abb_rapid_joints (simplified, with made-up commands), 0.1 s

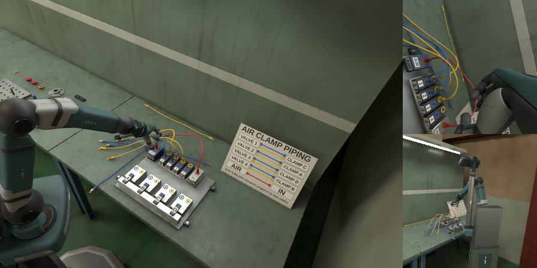R joints -27 11 119 6 -39, 540 238 297, 37 -23 -90, 54 84 0, 16, tips 17 25 106, 17 69 107, 6 43 74. Torso joints 700. Base. Camera 421 -563 1156, 27 66 -70, 95 -30 9
MoveAbsJ [-27.4,11.2,118.8,5.7,-39.0], v10, fine, tool0;
g_MoveTo 15.6;
Set_thumb [16.9,25.4,106.2];
Set_index [17.3,68.6,107.3];
Set_middle [6.4,43.5,74.2];
Set_torso [700.1];
Set_base [0.0,0.0,0.0];

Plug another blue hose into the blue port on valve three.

MoveAbsJ [-27.2,11.7,118.3,5.7,-39.1], v20, fine, tool0;
g_MoveTo 15.8;
Set_thumb [16.9,25.2,106.2];
Set_middle [6.4,43.7,73.7];
Set_base [7.2,0.0,0.0];
